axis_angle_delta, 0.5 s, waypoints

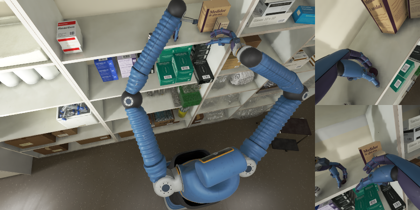R 609 -122 1774, 59 68 -42, 78 -61 11, 52, tips 15 8 144, 24 75 142, 6 75 142, -9 31 70. L 755 22 1701, -5 2 -100, -95 29 6, 52, tips 15 -8 144, 24 -75 142, 7 -75 142, -9 -31 71. Camera -21 311 2400, 44 -11 -89, -21 -98 2

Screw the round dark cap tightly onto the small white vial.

right position: 0.0 -0.2 0.0; rotation: 1.00 -0.01 -0.01 0.1; gripper: 5.2; thumb: 0.0 0.0 -0.1; index: 0.0 0.0 0.0; middle: 0.0 0.0 0.0; ring: 0.0 0.0 0.0
left position: 0.0 -0.2 -0.1; rotation: 0.92 0.29 -0.25 0.2; gripper: 4.4; thumb: 0.0 -0.4 0.1; index: 0.0 0.2 0.0; middle: 0.0 0.3 0.0; ring: 0.0 0.0 -0.1
